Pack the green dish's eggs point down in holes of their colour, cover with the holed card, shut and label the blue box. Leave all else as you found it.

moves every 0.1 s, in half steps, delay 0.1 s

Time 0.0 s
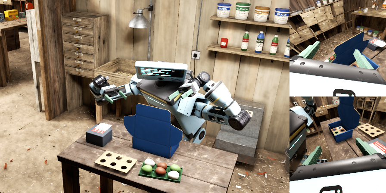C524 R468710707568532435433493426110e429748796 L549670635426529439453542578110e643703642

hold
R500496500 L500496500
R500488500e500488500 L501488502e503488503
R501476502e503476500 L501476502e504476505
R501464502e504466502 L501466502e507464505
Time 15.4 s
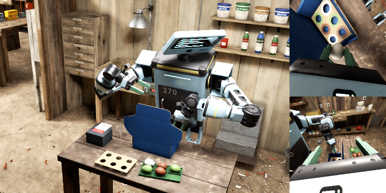C524 R510661636590532470470493405110e442694708 L551727640465594497592535519042e648684618

L403514559452540478500
L402514560452540478500
L404512560452540478500
L407510558453540479500
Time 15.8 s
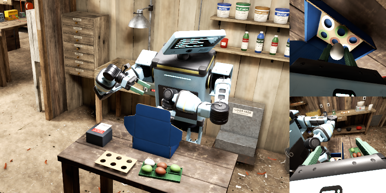C524 R510661636590532470470493405110e442695708 L530730653477593471596518480042e606682617

L427506547463532484500
L449504533475522490500
L476502515488510495500
hold
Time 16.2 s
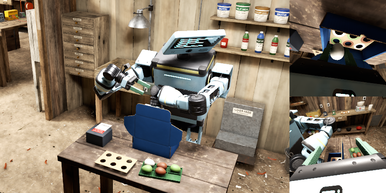C524 R510661636590532470470493405110e442695708 L516732662479586454591500459042e579676628

L500500500
hold
hold
L500510500
L500524500
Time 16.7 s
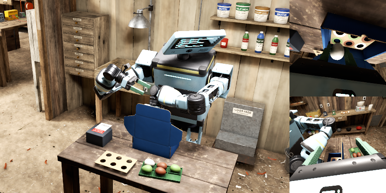C524 R510661636590532470470493405110e442695708 L516732662479586453591500459042e577676629

L499540498
L497552500
L497554500
L500548500
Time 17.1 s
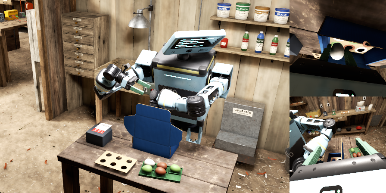C524 R510661636590532470470493405110e442695708 L516740662479586453591500459042e577680630

L501538502
L501528502
L500516500
L500508500500502500507
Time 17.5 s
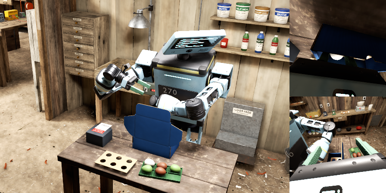C524 R510661636590532470470493405110e442695708 L516748662479586453591500459042e577684631

L500504500
L500502500
L500502500
hold
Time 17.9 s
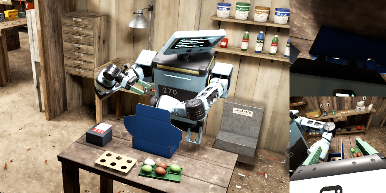C524 R510661636590532469470493405110e442695708 L516749662479586454591500458049e577684631

hold
hold
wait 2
L500486500
L500470500
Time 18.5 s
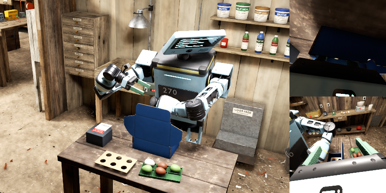C524 R510661636590532470470493405110e442695708 L516749662479586454591500458049e577685631

L500448500
L503434497503496500504
L520438486508486503500
L540450473516474507500
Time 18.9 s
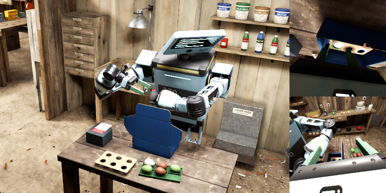C524 R510661636590532470470493405110e442695708 L516738661479587455592501460053e577679629

L567466456528456511500
L590478442537442516500
L600486436541436517500
L599486437541436517500
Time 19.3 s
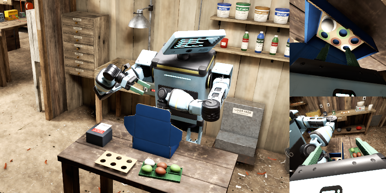C524 R510661636590532469470493405110e442695708 L532731651484594468599516496053e596679620

L596484437543436516500
L596484437543436516500
L597484435543432516500
L598484433543432516500
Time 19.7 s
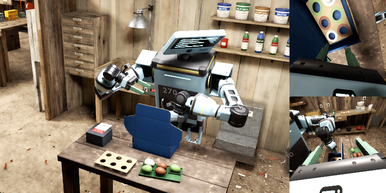C524 R510661636590532469470493405110e442695708 L553727637481598491586521547053e631684615

L591484431541436517500
L574490429540440519500
L533506422535450523500
L491524413527462529500
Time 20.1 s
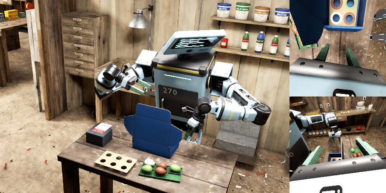C524 R510661636590532469470493405110e442695708 L570725622467594509551510585053e662684624

L458536407523472533500
L444542403520476536500
L438544403517478535500
L439542407516478534500
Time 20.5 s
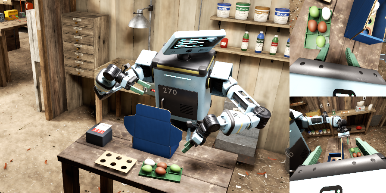C524 R510661636590532469470493405110e442695708 L562732602443580516531504595053e664691627

L451534427512482529500
L466524450507488520500
L481512477503496510500
L492504494
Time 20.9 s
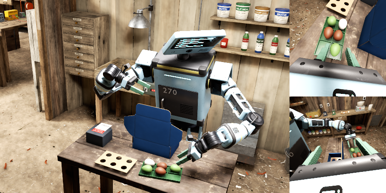C524 R510661636590532469470493405110e442695708 L553738588427567514519500598053e656700626

hold
hold
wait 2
L498500501
hold
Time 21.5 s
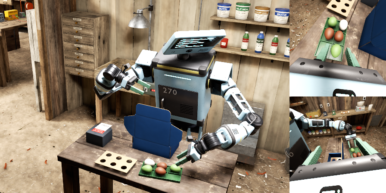C524 R510661636590532470470493405110e442695708 L553739588427567515520500598053e655700626

hold
hold
L493508501
L485520505
L481532506
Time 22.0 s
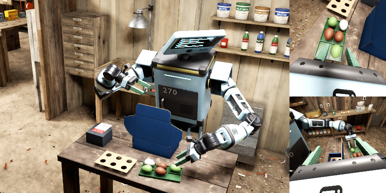C524 R510661636590532470470493405110e442695708 L551740588427567515520500598053e654701626

L480538504500502500500
L486538502
L493534501
L498526501
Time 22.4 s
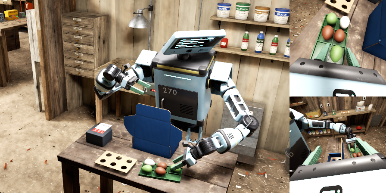C524 R510661636590532470470493405110e442695708 L548748589427567515521500598053e650704626

L498518501500500500497
hold
L499504498500500500497
hold
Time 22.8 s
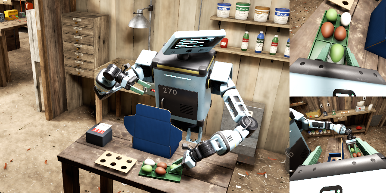C524 R510661636590532470470493405110e442695708 L548751589427567516521500598047e649706627

L500500500500500500497
hold
L500500500500500500497
hold
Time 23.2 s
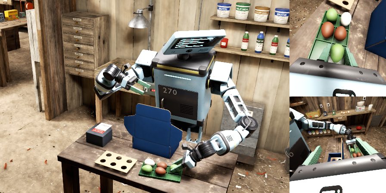C524 R510661636590532470470493405110e442695708 L548751589427567516521500598042e649706627

L500500500500500500497
hold
hold
L500500500500500500497
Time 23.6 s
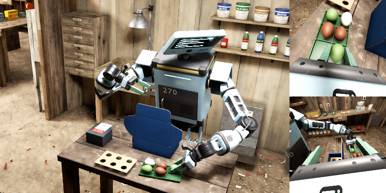C524 R510661636590532470470493405110e442695708 L548751589427567516521500598042e649706627

hold
hold
hold
hold
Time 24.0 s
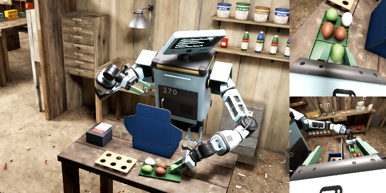C524 R510661636590532470470493405110e442695708 L548751589427567516521500598041e649706627

hold
hold
hold
hold
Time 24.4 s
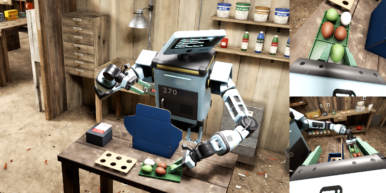C524 R510661636590532470470493405110e442695708 L548751589427567516521500598041e649706627

hold
hold
hold
hold
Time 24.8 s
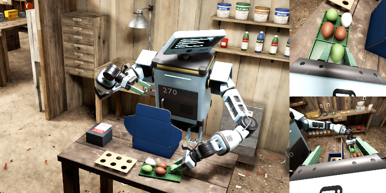C524 R510661636590532470470493405110e442695708 L548751589427567516521500598041e649706627

hold
R516504494509512498460 L500490500
R535506489519526494460 L500478500
R552508484529538491460e479468515 L501458502500500503500
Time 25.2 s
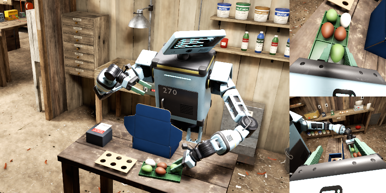C524 R512662635588533466464498407095e442695708 L548750589427567516521500598041e649706627

R561512482535546489467e469434519 L505446503
R561514482536550487500e472416511 L512438508504502507500
R558516485535546489500e488426492 L521438516506506516500
R554516486533542490500 L529442522508508522500
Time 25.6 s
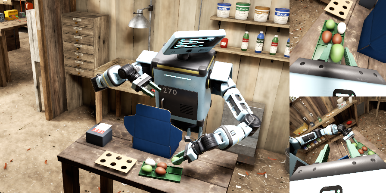C524 R525664631576537447437523426055e437683710 L549738590424563517522499598041e652702626

R553518489532542491500 L533438527509510526500
R554526496531544490500 L539436530510510531500
R554532504529546488500 L544434533511512535500
R557538509531550487500 L548430538514512538500
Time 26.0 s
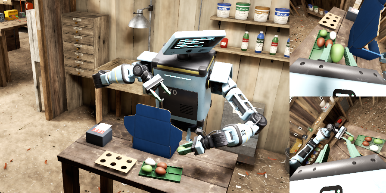C524 R536669630560546435420542457055e441674702 L557725596415545526529498596041e662702630

R563546512535554486500 L553424541515514540500e547502534
R568554518538558483500 L555420546515516542500e544502533
R575562523540564482500 L538424560515518542500
R577566526541566483500 L515436579517518538500
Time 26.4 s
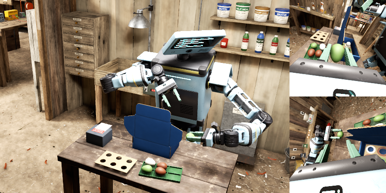C524 R550680633538559428418557503055e455673686 L568708606409515539539499592041e672703637

R565554524535556486500 L488448597517520535500
R545540519525540489500 L469462605516522531500
R522522510513522494500 L467474588512518524500
L475482560509512516500
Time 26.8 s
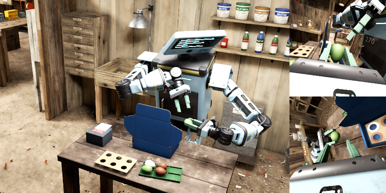C524 R563690637518572433432559544055e479675671 L565698626416488552553500585041e674709643

L489492530
L496498511
hold
hold
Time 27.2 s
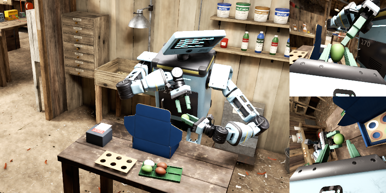C524 R563691637517572433433558545055e481675670 L563696632418483555556500583041e672713644

hold
hold
hold
L500502497
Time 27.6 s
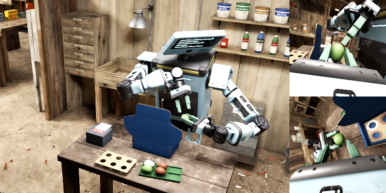C524 R563691637517572433433558545055e481675670 L563696632418483555556500583041e672713644

hold
L500500500
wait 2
R500508494
R501518486502500499500
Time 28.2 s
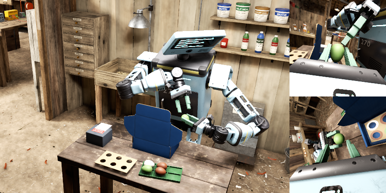C524 R563691637517572433433558545055e480675670 L563697632418483555556500583041e672713644

R503528476
R504532471e497512503
R505532472
R506526476
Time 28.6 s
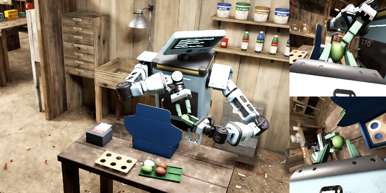C524 R564696633518573434433558546055e480678671 L563697632418483555556500583041e672713644

R505520485
R504512489500500500497
R502506493
R500502497500500500497
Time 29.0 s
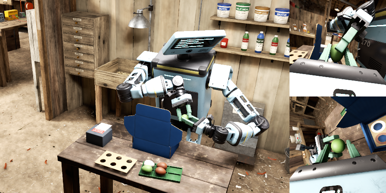C524 R565701629518572433433558546052e481680671 L563697632418483555556500583041e672713644

L500500500501500502500
R500500500500500500497
hold
R500500500500500500497
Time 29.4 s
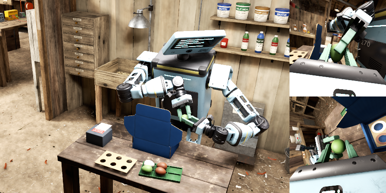C524 R565701629518572433433558546046e481680671 L563697632418482555556500583041e672714645

hold
R500500500500500500497
hold
R502498499500500500497 L498502501500500500514
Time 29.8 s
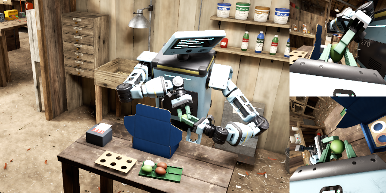C524 R564701629518573434433558546041e481681671 L563696632418482555556500583042e672714645

hold
R500500500500500500497
hold
R500500503500500500497 L502500499
R500494506 L510500494
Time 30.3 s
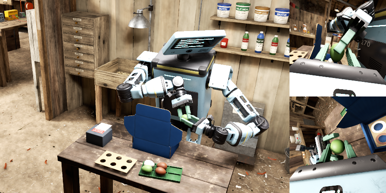C524 R565701628518573434433558546041e481680671 L563697632418482555556500583056e672714645

R497490508 L521504485499500498497
R487492516501500502500 L528512468499498496500
R474502525504502505500 L528520450498496488500
R446528533510506512500 L503530426496490474500e495470473
